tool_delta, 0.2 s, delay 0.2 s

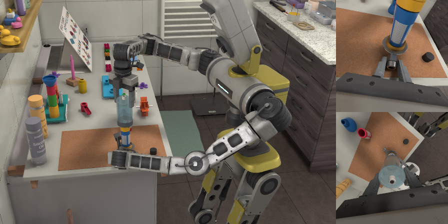R -155 767 1363, 0 100 -1, 84 -1 -54, 63. L -154 997 1307, -1 58 82, 100 0 1, 30. Base. Camera 1015, 1 51 86, 100 -2 0

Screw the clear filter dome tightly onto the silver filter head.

R499500535501501500492 L500500500500500500492 B500500500
